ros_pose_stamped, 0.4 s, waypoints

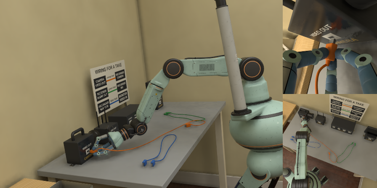R 448 662 46, 34 90 -28, -9 -26 -96, 10, tips 0 -10 143, 7 11 147, -11 11 150. Base. Camera -801 1381 587, 75 -64 -20, -66 -74 -12
pose: {position: {x: 0.4476, y: 0.6623, z: 0.0457}, orientation: {x: -0.787, y: 0.140, z: -0.112, w: 0.590}}
gripper: {position: 0.0098}
thumb: {thumb_x: 0.0000, thumb_y: -0.0103, thumb_z: 0.1429}
index: {index_x: 0.0069, index_y: 0.0111, index_z: 0.1473}
middle: {middle_x: -0.0112, middle_y: 0.0106, middle_z: 0.1496}
base: {forward: 0.0000, left: 0.0000, turn_left: 0.000}

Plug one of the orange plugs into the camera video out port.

pose: {position: {x: 0.4515, y: 0.6721, z: 0.0458}, orientation: {x: -0.787, y: 0.140, z: -0.113, w: 0.590}}
gripper: {position: 0.0000}
thumb: {thumb_x: 0.0000, thumb_y: 0.0083, thumb_z: 0.1312}
index: {index_x: -0.0012, index_y: -0.0084, index_z: 0.1379}
middle: {middle_x: -0.0028, middle_y: -0.0055, middle_z: 0.1428}
